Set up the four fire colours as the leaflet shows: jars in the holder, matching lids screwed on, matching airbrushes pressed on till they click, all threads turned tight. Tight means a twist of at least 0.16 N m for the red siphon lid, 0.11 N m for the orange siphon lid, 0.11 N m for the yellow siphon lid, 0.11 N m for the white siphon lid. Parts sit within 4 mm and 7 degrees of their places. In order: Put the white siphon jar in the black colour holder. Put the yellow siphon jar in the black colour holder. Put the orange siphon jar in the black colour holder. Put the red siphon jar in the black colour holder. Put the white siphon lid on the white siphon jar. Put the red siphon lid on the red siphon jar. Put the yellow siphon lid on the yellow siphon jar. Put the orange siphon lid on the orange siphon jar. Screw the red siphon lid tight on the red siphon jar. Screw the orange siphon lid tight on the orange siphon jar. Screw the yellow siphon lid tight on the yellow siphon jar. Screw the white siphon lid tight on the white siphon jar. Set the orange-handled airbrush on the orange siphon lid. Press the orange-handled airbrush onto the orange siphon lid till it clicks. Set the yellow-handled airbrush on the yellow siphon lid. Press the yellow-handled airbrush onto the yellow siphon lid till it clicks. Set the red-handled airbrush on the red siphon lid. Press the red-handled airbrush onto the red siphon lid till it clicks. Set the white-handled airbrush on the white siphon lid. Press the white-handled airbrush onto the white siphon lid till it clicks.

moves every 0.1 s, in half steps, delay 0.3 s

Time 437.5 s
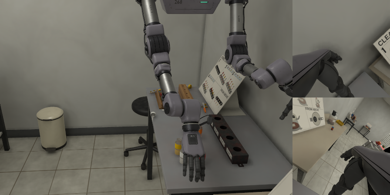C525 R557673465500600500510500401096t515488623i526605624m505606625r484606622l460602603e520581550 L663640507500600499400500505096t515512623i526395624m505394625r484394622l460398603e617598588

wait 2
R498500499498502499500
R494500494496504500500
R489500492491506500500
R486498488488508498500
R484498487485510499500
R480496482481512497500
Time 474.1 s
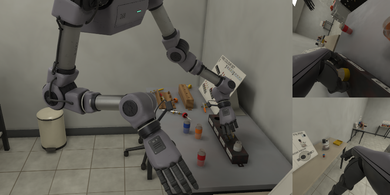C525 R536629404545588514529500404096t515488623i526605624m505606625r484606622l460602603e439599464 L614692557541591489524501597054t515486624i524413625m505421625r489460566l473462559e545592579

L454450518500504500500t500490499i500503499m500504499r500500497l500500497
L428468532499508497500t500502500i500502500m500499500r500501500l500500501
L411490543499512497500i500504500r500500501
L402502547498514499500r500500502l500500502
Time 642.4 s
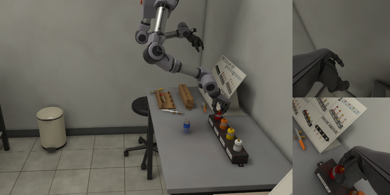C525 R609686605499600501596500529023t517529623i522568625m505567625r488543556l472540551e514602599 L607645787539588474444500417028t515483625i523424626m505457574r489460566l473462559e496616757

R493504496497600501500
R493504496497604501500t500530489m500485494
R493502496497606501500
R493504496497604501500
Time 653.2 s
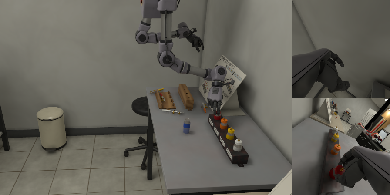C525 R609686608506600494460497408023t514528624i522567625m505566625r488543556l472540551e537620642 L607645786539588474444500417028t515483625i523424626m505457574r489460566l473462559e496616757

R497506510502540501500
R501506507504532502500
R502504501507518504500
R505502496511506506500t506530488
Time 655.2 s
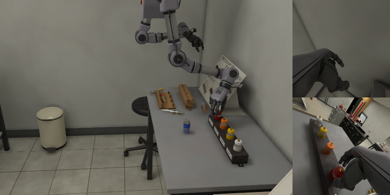C525 R610686606500600500431500428046t515516624i523577625m505577625r489540564l473538558e550618638 L607645787539588474444500417028t515483625i523424626m505457574r489460566l473462559e496616757

R500500500500434500500
R498500499500422500500
R497502501501416498500
R500500500501412498500
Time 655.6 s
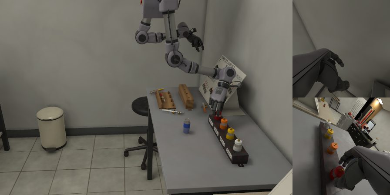C525 R610686606500600500456500410044t515517624i523576625m505576625r489540566l473538560e542619639 L607645787539588474444500417028t515483625i523424626m505457574r489460566l473462559e496616757

R500500500499412497500
R500500500499414497500
R500500500501416498500
R500498500501426498500
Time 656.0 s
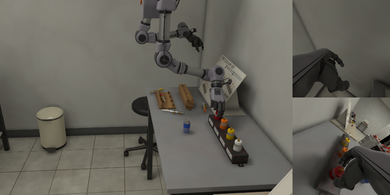C525 R610686607499600500516500401044t515517624i523576625m505576625r489540566l473538560e526619637 L607645787539588474444500417028t515483625i523424626m505457574r489460566l473462559e496616757

R500498500501438498500
R500500500501458498500
R500500500501478498500
hold
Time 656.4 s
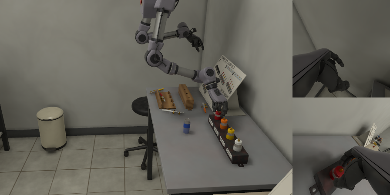C525 R610686607499600500565500424044t515517624i523576625m505576625r489540566l473538560e515616629 L607645787539588474444500417028t515483625i523424626m505457574r489460566l473462559e496616757

R500500500
Rt500503500i500497500m500497500
Rt500505500i500495500m500495500
Rm500495500
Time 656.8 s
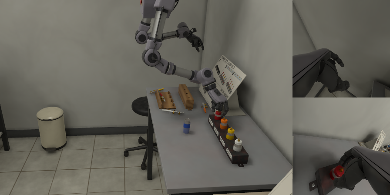C525 R610686607500600500572500431044t515517624i523576625m505576625r489540566l473538560e513615627 L607645787539588474444500417028t515483625i523424626m505457574r489460566l473462559e496616757

Rt500504500i500495500m500495500
Rt500504500i500495500m500495500
Rt500504500i500495500m500495500
Rt500505500i500495500m500495500
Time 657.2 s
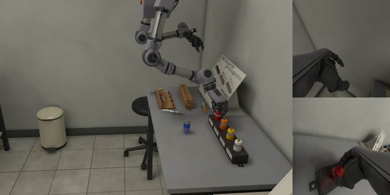C525 R610686607500600500572500430034t515522624i523571625m505571625r489540566l473538560e513615627 L607645787539588474444500417028t515483625i523424626m505457574r489460566l473462559e496616757

Rt501500500i500498500m500495500
Rt500502500m500499500
Rt501514497i500494499m500495498r500500499l500500499
Rt502527491i499488496m500490495r500500497l500500497
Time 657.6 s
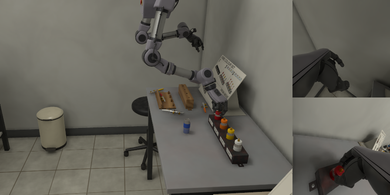C525 R610686607500600500572500430027t515524625i522567626m505566626r489540566l473538560e513615627 L607645787539588474444500417028t515483625i523424626m505457574r489460566l473462559e496616757

Rt504535486i499483494m500485493
Rt504533487m500485493r500500497
Rt504530489i499482494r500500497l500500498
Rt503522493i499485496m500488496l500500498
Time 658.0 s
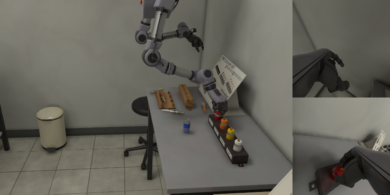C525 R610686607500600500572500430023t514528624i522567625m505565625r489540564l473538557e513615627 L607645787539588474444500417028t515483625i523424626m505457574r489460566l473462559e496616757

Rr500500497l500500498
Rm500489496r500501497l500500498
Rt504523492l500501498
R493502496502500496500t504524492r500501497l500501498
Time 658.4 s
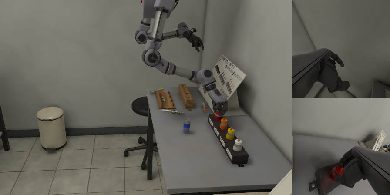C525 R610686607500600500572500430023t514527624i522567626m505564625r489540560l473538555e513615627 L607645787539588474444500417028t515483625i523424626m505457574r489460566l473462559e496616757

R482506490505500487500
R476506489506508485500r500501498l500501498
R483504498505522491500t503525491i499485495m500488495
R489506503503534499500t502528490i499482494m500487494r500501499l500501499
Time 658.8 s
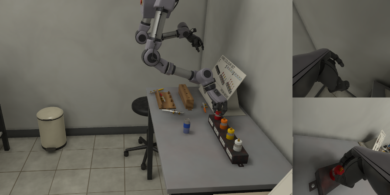C525 R609686606504600502572498431023t515527624i522567626m505564625r488542557l473538553e511614626 L607645787539588474444500417028t515483625i523424626m505457574r489460566l473462559e496616757

R491506504502538501500t503530488i498480493m500485493l500501499
R491506504499538502500t505531488i498479493m500483493
R490506506499540502500
R490506506501540503500m500483492
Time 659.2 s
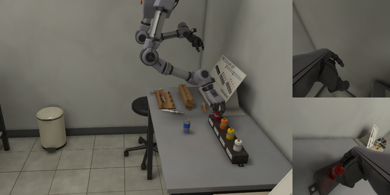C525 R608686606509600503557497418023t513529624i522567626m505565625r488543556l472540551e511615628 L607645787539588474444500417028t515483625i523424626m505457574r489460566l473462559e496616757

R490506506501540503500
R492506507501538503500
R493506508501538503500
R492506507501540503500
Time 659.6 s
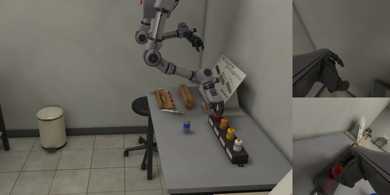C525 R608686606510600500532497405022t515528624i522567626m505564625r488543555l472540551e516617634 L607645786539588474444500417028t515483625i523424626m505457574r489460566l473462559e496616757

R492506507501540503500
R493506508501538503500m500485494
R493506508501538503500
R495506509501540503500
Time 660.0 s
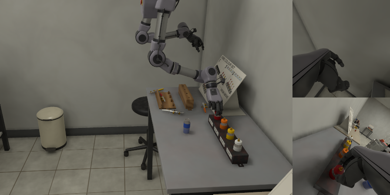C525 R608686607509600497506497400022t514528624i522567626m505564625r488543555l472540551e522619639 L607645787539588474444500417028t515483625i523424626m505457574r489460566l473462559e496616757

R495506509501538503500
R497506510502538501500
R498506508502540501500
R500504504503530504500
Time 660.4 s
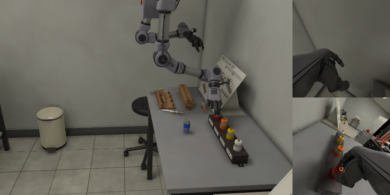C525 R608686608508600495479496402022t515528624i522567626m505564625r488543555l472540551e530620642 L607645786539588474444500417028t515483625i523424626m505457574r489460566l473462559e496616757

R504502500507516508500
R507502495510506510500
R511500492511502508500
R509498491508500507500t503517495i499490497m500492497
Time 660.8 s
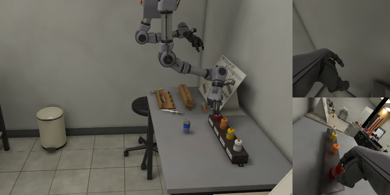C525 R608686608505600495460497409022t514528624i522567626m505564625r488543555l472540551e537620642 L607645787539588474444500417028t515483625i523424626m505457574r489460566l473462559e496616757

Rt499500500i500501500m500500501
R503500499m500501500
Rt499500500i500501500
Rt500500499i500501500m500500499
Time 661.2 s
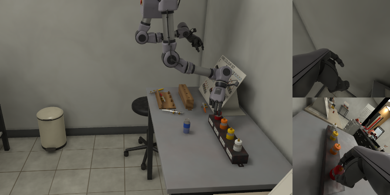C525 R610686606500600500459500409024t514526624i522567626m505564626r488543555l472540551e541619639 L607645787539588474444500417028t515483625i523424626m505457574r489460566l473462559e496616757

Ri500501500m500501500
Rt501496500i500505500m500505500r500500501
Rt501492500i501507500m500510500r500498505l500499504
Rt501492500i501507499m500511499r500497506l501497505
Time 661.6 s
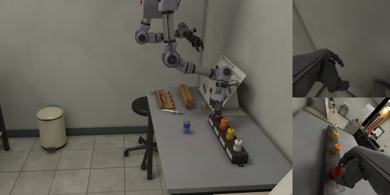C525 R610686606500600500459500409028t514525624i522569626m505566625r488543555l472540551e541619639 L607645787539588474444500417028t515483625i523424626m505457574r489460566l473462559e496616757

Ri500503499m500506499r500498507l501498506
Rt500499500i500501500m500502500r500499506l500499505
Rr500500504
Rl500500502
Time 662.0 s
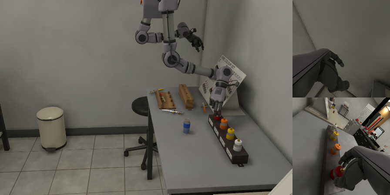C525 R610686606500600500459500409045t515517624i523576625m505577625r489540561l473537555e541619639 L607645787539588474444500417028t515483625i523424626m505457574r489460566l473462559e496616757

Rm500499500r500500501l500500501
hold
hold
hold
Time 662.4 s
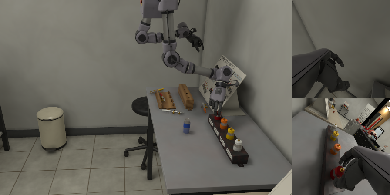C525 R610686606500600500459500409044t515517624i523576626m505577625r489540565l473538559e541619639 L607645787539588474444500417028t515483625i523424626m505457574r489460566l473462559e496616757

hold
hold
R500478500
R499454497
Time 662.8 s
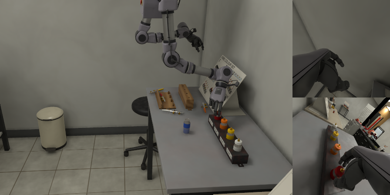C525 R610686606500600500459500409044t515517624i523576626m505576625r489540566l473538559e541619639 L607645787539588474444500417028t515483625i523424626m505457574r489460566l473462559e496616757

R503444481500494500500
R505452462500488500500
R508470431500480500500
R508490409500472500500
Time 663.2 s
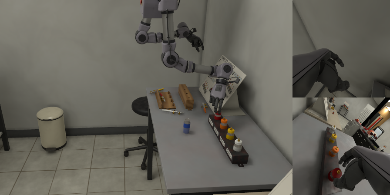C525 R610679605500600500460500408044t515517624i523576626m505576625r489540566l473538559e539619637 L607645787539588474444500417028t515483625i523424626m505457574r489460566l473462559e496616757

R509502407500472500500
R509508421500476500500
R506524451500484500500
R502538479
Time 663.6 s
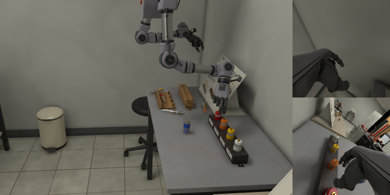C525 R612675589500600500477500403044t515517624i523576626m505576625r489540566l473538559e537616623 L607645787539588474444500417028t515483625i523424626m505457574r489460566l473462559e496616757

R500544496
R500540500498500499500
R500524500
hold
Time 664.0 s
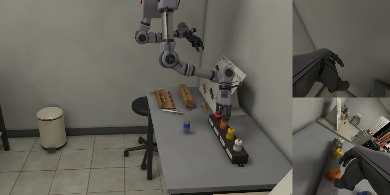C525 R613682582500600501484501401044t515517624i523576626m505576625r489540566l473538559e537615619 L607645787539588474444500417028t515483625i523424626m505457574r489460566l473462559e496616757

hold
hold
hold
hold
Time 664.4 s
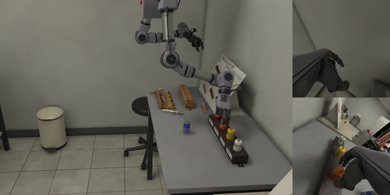C525 R613685582500600500484500401044t515517624i523576626m505576625r489540566l473538559e538616621 L607645787539588474444500417028t515483625i523424626m505457574r489460566l473462559e496616757

hold
hold
hold
R498502499500496500500
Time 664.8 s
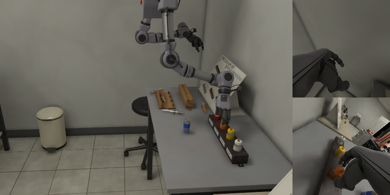C525 R613685582500600500484500401044t515517624i523576626m505576625r489540566l473538559e538616621 L607645787539588474444500417028t515483625i523424626m505457574r489460566l473462559e496616757

R498500499500478500500
R498500499500456500500
R500500500500434500500
R500500500500418500500
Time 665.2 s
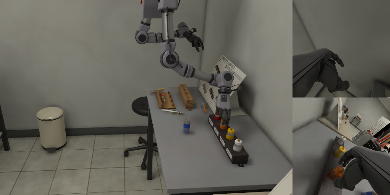C525 R613685582500600500491500400044t515517624i523576626m505576625r489540566l473538559e536616620 L607645787539588474444500417028t515483625i523424626m505457574r489460566l473462559e496616757

R500500500501408498500
R498500499501404498500
R498498499501404498500
R500498500501412498500
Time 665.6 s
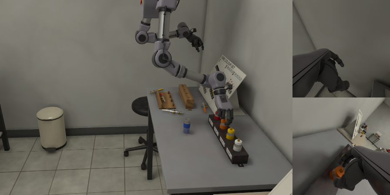C525 R613685582499600500544500410044t515517624i523576626m505576625r489540566l473538559e524612613 L607645787539588474444500417028t515483625i523424626m505457574r489460566l473462559e496616757

R502498501501426498500
R500498500501442498500
R501498498501466498500
hold
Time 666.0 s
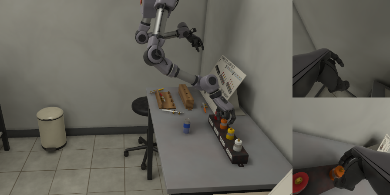C525 R612685582500600499588500453044t515517624i523576626m505576625r489540566l473538559e516605602 L607645787539588474444500417028t515483625i523424626m505457574r489460566l473462559e496616757

hold
Rt500501500i500498500m500498500
Rt500505500i499495500m500495500
Ri499495500
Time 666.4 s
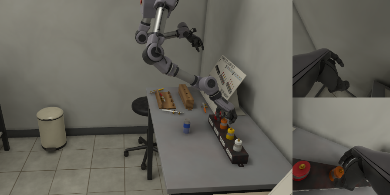C525 R613685582500600500594499467044t515517624i523576626m505576625r489540566l473538559e516603599 L607645787539588474444500417028t515483625i523424626m505457574r489460566l473462559e496616757

Ri499494500m500495500
Rt500503500i499494500m500495500
Rt500503500i499494500m500495500
Rt500503500i499494500m500495500
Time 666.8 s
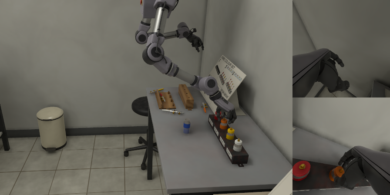C525 R613685582500600500594500467034t515522624i523571626m505571625r489540566l473538559e516603599 L607645787539588474444500417028t515483625i523424626m505457574r489460566l473462559e496616757

Rt500504500i499494500m500495500
Rt500499500i500499499m500495500
Ri500500499m500495500
Rt501513497i499492498m500496498r500500499l500500499
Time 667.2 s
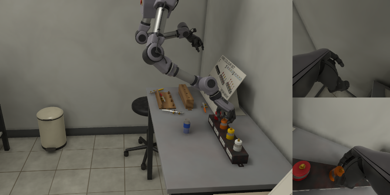C525 R613685582500600500594500467027t515523624i522565626m505565625r489540566l473538559e516603599 L607645787539588474444500417028t515483625i523424626m505457574r489460566l473462559e496616757

Rt503527492i499486496m500492495r500500497l500500498
Rt503527492i499486496m500491495l500500497
Rt503525493r500500497
Rt503524493i499486495r500500497l500500498
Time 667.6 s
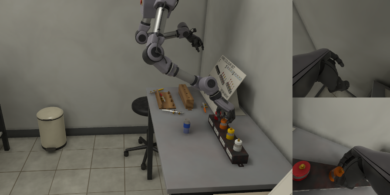C525 R613685582500600500594500467024t514524624i522564625m505563625r489540565l473538558e516603599 L607645787539588474444500417028t515483625i523424626m505457574r489460566l473462559e496616757

Rl500500498
Rr500500497l500500498
hold
R497500501i499486496r500501497l500501498
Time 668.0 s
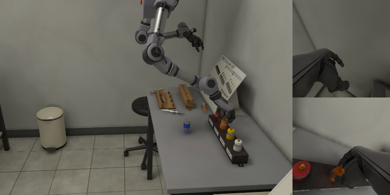C525 R613685582501600500594499467024t514525624i522564625m505563625r489540561l473538555e516603599 L607645787539588474444500417028t515483625i523424626m505457574r489460566l473462559e496616757

R489504499
R486506497500504500500
R488506498501526503500i499485495r500501499l500501498
R490506501501550503500t503526492i499483494m500489496r500501499
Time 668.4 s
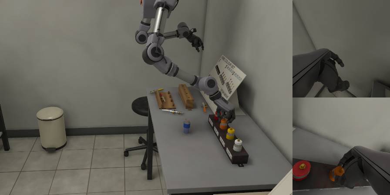C525 R612685582501600500594499467024t514525624i522564626m505563625r488541558l473538553e515602599 L607645787539588474444500417028t515483625i523424626m505457574r489460566l473462559e496616757

R491506504501574503500t503529490i498481493m500487495r500501499
R491506504501592503500t504532488i498479492m500485494r500501499l500501499
R493506505499602502500r500501499
R494506506499608502500
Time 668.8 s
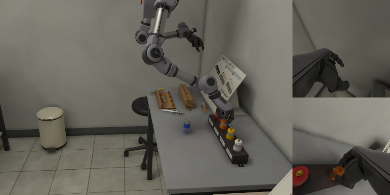C525 R611685581501600500579500439023t515526624i522565626m505564625r488542557l472539551e516606604 L607645786539588474444500417028t515483625i523424626m505457574r489460566l473462559e496616757

R496506507501612503500
R496506507501612503500
R496506507501610503500
R498506508501608503500
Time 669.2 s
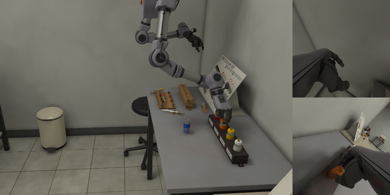C525 R611685582501600500516500401023t515526624i522564626m505563625r488543556l472540551e528614617 L607645787539588474444500417028t515483625i523424626m505457574r489460566l473462559e496616757

R500506509503608504500
R501504510503610504500
R501504510501602503500
R501504510502598501500
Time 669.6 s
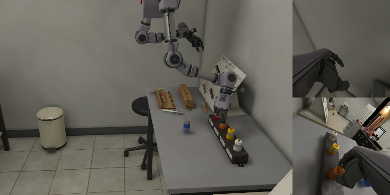C525 R611686582501600500441500419023t515526624i522564626m505563625r488543556l472540551e549615622 L607645786539588474444500417028t515483625i523424626m505457574r489460566l473462559e496616757

R501504507502582501500
R502504505504562502500
R504502500504534502500
R506500494t502523493i499485495m500490496
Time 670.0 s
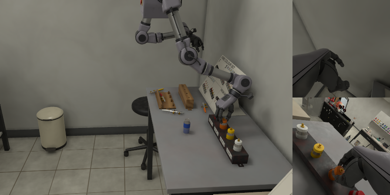C525 R611686582501600499403500475023t515526624i522564626m505563625r488543556l472540551e566609620 L607645786539588474444500417028t515483625i523424626m505457574r489460566l473462559e496616757

R506500494t501507499i500496499m500497499
Rt500499500i500501500m500501500
hold
Ri500501500
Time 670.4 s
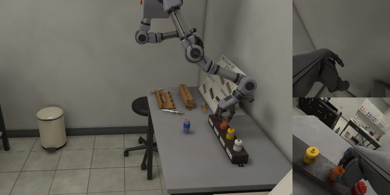C525 R612686582500600500401500489024t514525624i522564626m505564625r488543556l472540551e571606618 L607645787539588474444500417028t515483625i523424626m505457574r489460566l473462559e496616757

Rt501500500m500501500
Rt501497500i500503500m500503500
Rt501494500i501508500m500508500r500499503l500499503
Rt500492500i501512499m500511500r500498506l501498505
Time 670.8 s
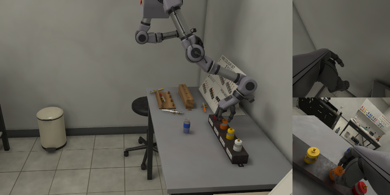C525 R612686582500600500401500489028t514523624i522567626m505566625r488543556l472540551e571606618 L607645787539588474444500417028t515483625i523424626m505457574r489460566l473462559e496616757

Rt500496500i501508500m500508500r500498508l501498506
Ri500503500l500499505
Rr500499504l500500504
R500500500500496500500
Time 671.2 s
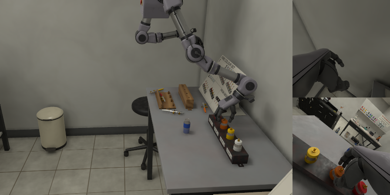C525 R612686582500600500401500489045t515517624i523577625m505576625r489541561l473538555e571606618 L607645787539588474444500417028t515483625i523424626m505457574r489460566l473462559e496616757

R500500500500476500500r500500502
R500500500500450500500
R499502502500426500500
R499502502498408499500
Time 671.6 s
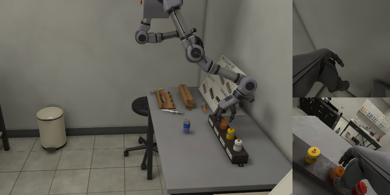C525 R613685581500600500402500482045t515517624i523577626m505577625r489540565l473538559e570607619 L607645787539588474444500417028t515483625i523424626m505457574r489460566l473462559e496616757

R500502500498400499500
R499502502500394500500
R500500500501392498500
R500500500501392498500
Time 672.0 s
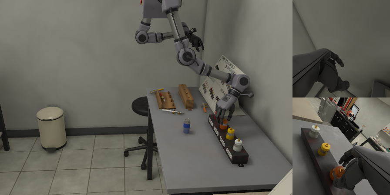C525 R613686582500600500430500429045t515517624i523577626m505577625r489540566l473538559e555614622 L607645787539588474444500417028t515483625i523424626m505457574r489460566l473462559e496616757

R498500499499392497500
R500500500499392497500
R499500502501392498500
R500500500501392498500
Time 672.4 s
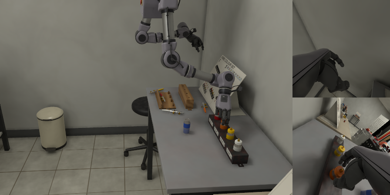C525 R613686582499600500501500400045t515517624i523577626m505577625r489540566l473538559e534615619 L607645787539588474444500417028t515483625i523424626m505457574r489460566l473462559e496616757

R500500500501392498500
R500500500502394496500
R500498500504404497500
R501496498503412499500
